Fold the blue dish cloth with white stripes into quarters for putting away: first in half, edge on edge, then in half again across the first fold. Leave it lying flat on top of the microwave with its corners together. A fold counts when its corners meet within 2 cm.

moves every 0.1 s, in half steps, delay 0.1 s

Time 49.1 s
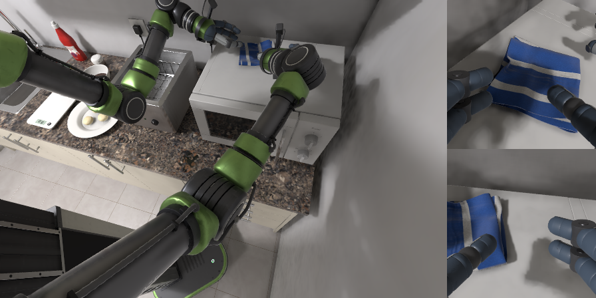C561 R535602398527543586596482479046t500469645i512532646m488532646e486589275 L501603418587547513519491402045t500530645i512468646m488468646e413607354

Lt500504501
hold
Li500499500
L499498496
hold
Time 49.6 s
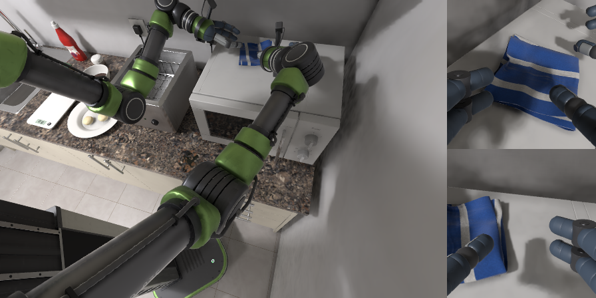C561 R535603400527543586596482480049t500466645i512533647m488533646e487586278 L500603418587547513520490403050t500534646i512467646m488467647e413607354

R500506498 L499504496
R500518498 L502514498
R499528496 L504524497
R499534496 L506530497
R499532496 L506530497
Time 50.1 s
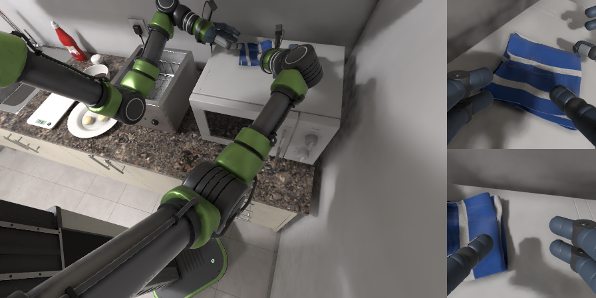C561 R535606400526543586596482480049t500466645i512533647m488533646e487586278 L501605418587547513520490403050t500534646i512467646m488467647e413607354

R497530496 L504528497
R497524496 L502522498
R497520496 L502516498
R499512496 L502508498
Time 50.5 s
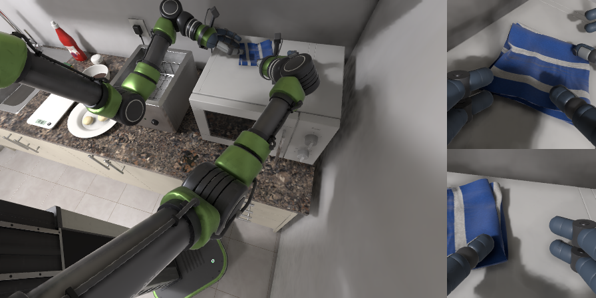C561 R535611400526543586596482480049t500466645i512533647m488533646e487587277 L501610418587547513520490403050t500534646i512467646m488467647e412607353

Rt500499501 L505506495
R499506496 L510506497
L516506496
L517504495
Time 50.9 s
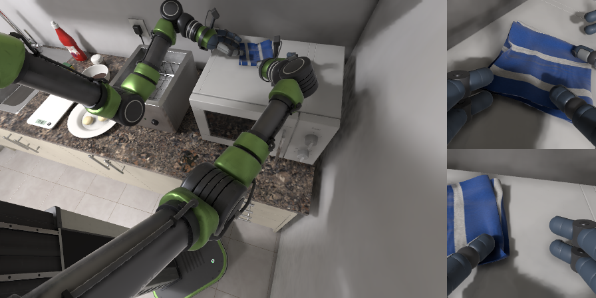C561 R535612400527543586596482479048t500467645i512533647m488533646e487587277 L502611418587547513520491402050t500534646i512467646m488467646e413607353

Rt500497500 L519504495
L519504495
L519504495m500499501
Rt500497501 L517504493
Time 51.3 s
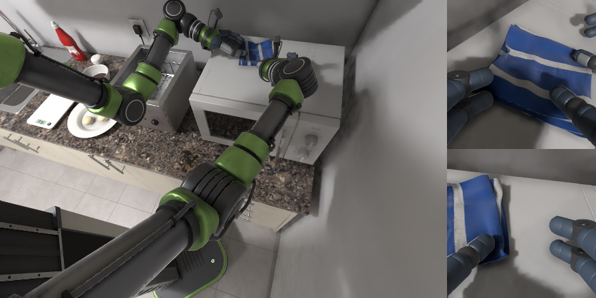C561 R535612400526543587596482479049t500467645i512533647m488533646e487587277 L505611418587547513520491402050t500534646i512467646m488467646e414607353

L515504494
Rt500497501 L509504495
L499502496
R500504498 L490496498t500503500i500497500m500496501
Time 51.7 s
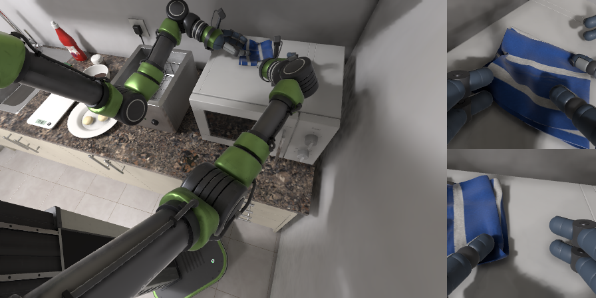C561 R535612400526543587596482479049t500467646i512533647m488533646e487587277 L507611418587547513520491402050t500534646i512467646m488467646e414607353

R500498498t500496500 L481490497
R498488498 L479480495t500504500i500496500m500494500
R497478496t500497500 L483470497
R497466496 L489464496t500504500i500496501m500496500
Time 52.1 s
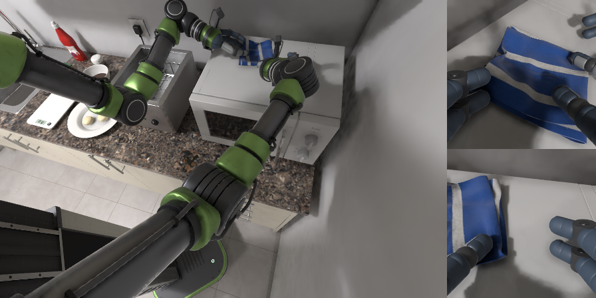C561 R535611400526543586596482480051t500464646i512533647m488533646e487587277 L504609417587547513520490403057t500537646i512464646m488462647e413607353

R497456494t500501500 L493464497i500497500m500498500
R499452494t500502500 L496466499504502499500t500505500i500495500m500497500
R499454496t500503500 L498470502508502499500
R499464496t500502500 L499476506514502500500t500505500i500495500m500495500
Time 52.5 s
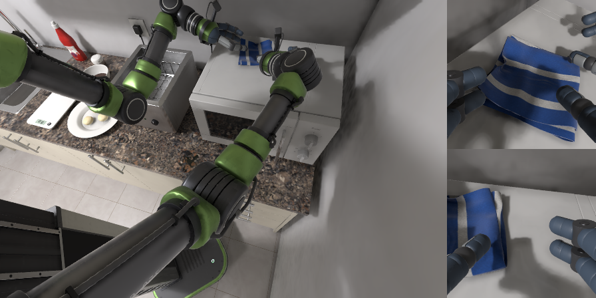C561 R535606400526543586596482480051t500464646i512533647m488533646e487587277 L503604418587547513520490402064t500541646i512460647m488460647e414607354

L498480510518502501500i500496500
L498482512522504501500t500505500i500495500m500495500
L498484512527504502500
L498486510524504500500t500503500i500497500m500497500
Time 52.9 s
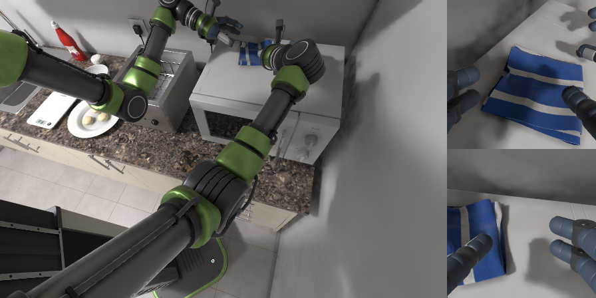C561 R535602400527543586596482480050t500466646i512533647m488533646e487586278 L503601420587546516518499402074t500546646i512455647m488455647e414606356

L499490508520504501500
L499494504512502500500
L498496500
hold
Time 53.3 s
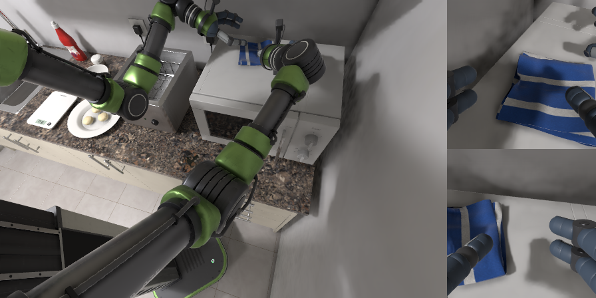C561 R535602400527543586596482480050t500466646i512533647m488533646e487586278 L503599422588544519516511402079t500549646i512453647m488452647e415605357

hold
R495504495 L504498497i500501500
R493510495502498500500 L510498497500500502500t500496500i500503500m500502500
R491514493500496500500 L520496497499502504500t500497500
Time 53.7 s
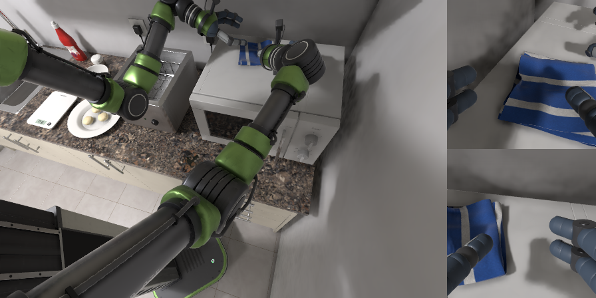C561 R534602400526543586596482480050t500466646i512533647m488533646e487587278 L504599422588544520516512402078t500548646i512453647m488453647e415605357

R489516492 L528496498497502507500t500496500i500503500m500502500
R489516492500496500500 L534496499497502507500t500491499i500507499m500507499
R489518492 L535496501497500507500t500495500i500505500m500504500
R489516494 L534498499497500509500t500497500i500504500m500505500
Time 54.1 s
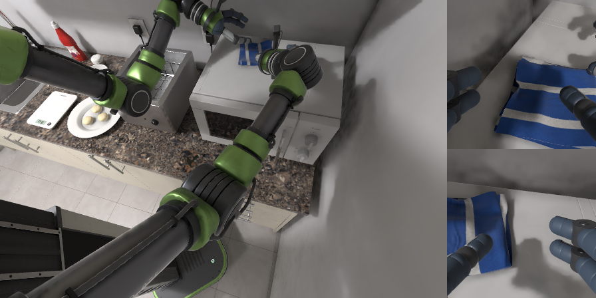C561 R533605399525543587597482482050t500466646i512533647m488533646e487587277 L508599422586547518515511402066t500541645i512459646m488457647e418604359

R489516492500498498500 L534496499497500509500t500497500i500503500
L534496499497502509500t500491499i500507500m500507500
R495506495500498500500 L534496499497502507500t500495500i500505500m500505500
L534496499495502507500m500505500
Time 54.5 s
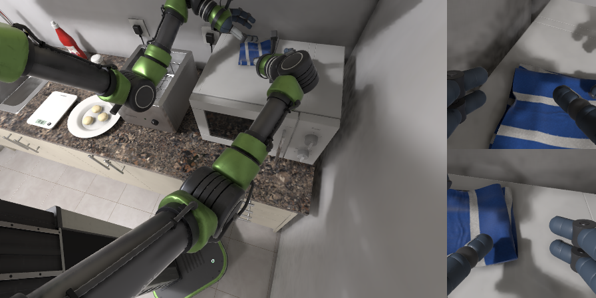C561 R532608399524543587597481483050t500466646i512533647m488533646e486589276 L515599423584552517514510401053t500534645i512465646m488463647e423600362

L534498499495500507500t500497500i500503500
R499498496 L536498498497500507500t500491498i500507499m500507499
L534498497497500509500t500496500i500505500m500505500
L532498497497500509500m500505500
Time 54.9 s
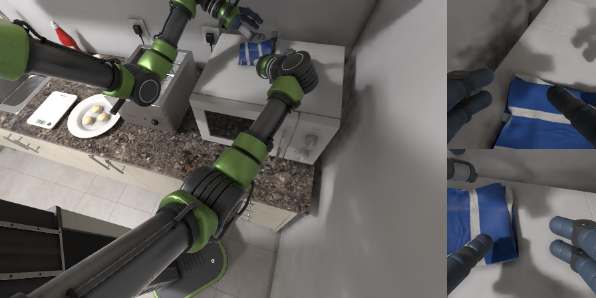C561 R532608399524543587597482483050t500466646i512533647m488533646e486589276 L521599423582556515513508401042t500529644i512470646m488469646e427597365

L532498497497502509500t500498500i500502500
L532500497497502507500t500498501i500502501m500503500
L532500499497502507500t500498500i500502500
L534502497495500507500t500493499i500506499m500507499
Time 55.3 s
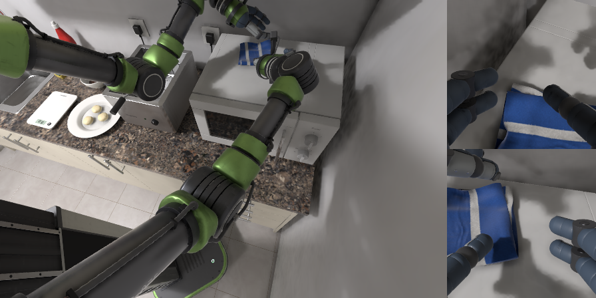C561 R532608399524543587597482483050t500466646i512533647m488533646e486589276 L526600423579560513512506401039t500528645i512472647m488472647e431594367

L534502497495500507500t500495500i500505500m500505500
L534504497495500507500i500504500m500505500
L532508495497502507500t500498501i500504501m500503501
L527524490t500497500i500502500m500503500
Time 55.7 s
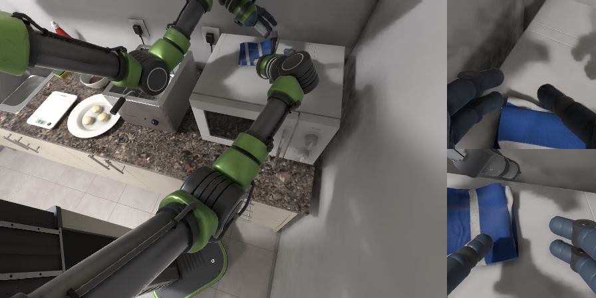C561 R532608399524543587597482483050t500466646i512533647m488533646e486589276 L531601423577563511511504401029t500523645i512477646m488477646e434592369

L518540487501500504500t500491497i500506498m500507498
R497500496 L508548489t500501500i500501500m500501500
R498504498 L503544491t500503501
R498510498 L499536494500500500500
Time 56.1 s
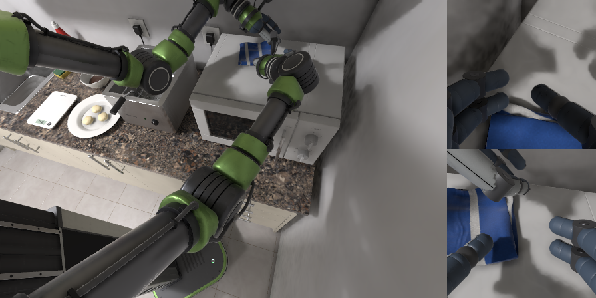C561 R532608399524543587597482483050t500466646i512533647m488533646e486589276 L534607422576564511511504401021t500519644i512480646m488481646e436591368

R498512500 L499528496
R500512498 L499520496
R500508498 L499512496
R499506496 L497510496
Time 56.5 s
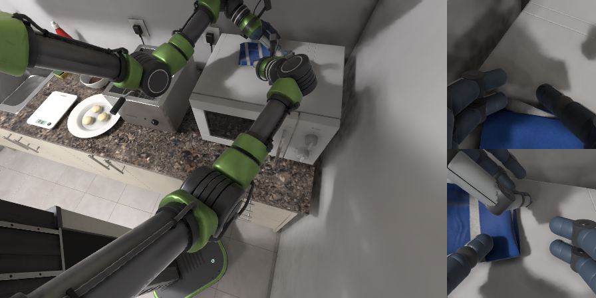C561 R531610399523543587597481483050t500466646i512533647m488533646e486588276 L535611422576564511511504401025t500522646i512479647m488480646e436592367

R499504496
R501502494 Lm500499500
R500500490
R500500486
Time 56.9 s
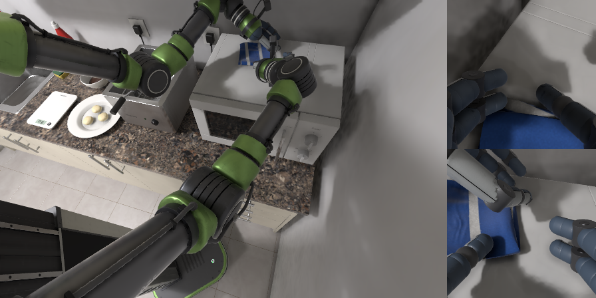C561 R532611399524543587597482483050t500466646i512533647m488533646e486588276 L535611422576564511511505401025t500522646i512479647m488480646e436592367

R498498484 Lm500498501
R498498484 Lm500498502
R500498486
Lm500497502
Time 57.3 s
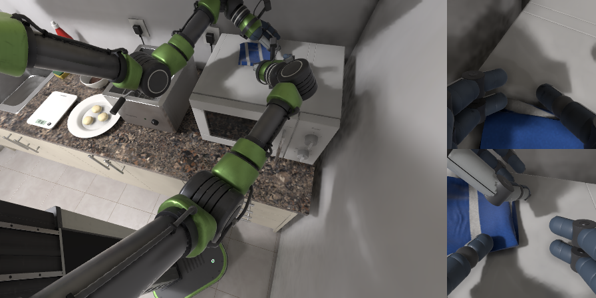C561 R531611396524543587597482483050t500466646i512533647m488533646e485590274 L535611422576564512511505401025t500522646i512479647m488480646e436592367

hold
R499498496 L499508496
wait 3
R500488498t500503499i500498500m500498500 Lm500496502
R502480500502500498500t500507499i500496500m500496500
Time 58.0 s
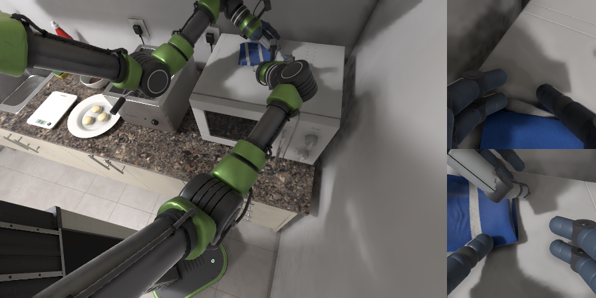C561 R531611396523543587597482483050t500466646i512533647m488533646e485591274 L535611422576564512511505401025t500522646i512479647m488480646e436592367

R509476507507496493500t500503500i500498500m500498500
R517482516514492488500t500508499i500494499m500494499
R524490525518490483500t500498500i500501500m500501500
R524496527520490483500i500501500m500501500
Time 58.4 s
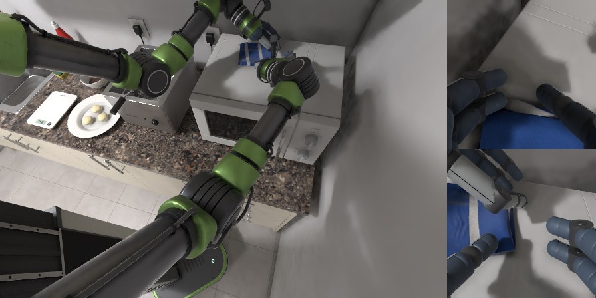C561 R532608397523540589596479484041t500471645i512529646m488529646e486590275 L534611421576564512511505401025t500522646i512479647m488480647e436592367

R517506520514492488500
R510514511 Lm500496502
R502518502
R499518496
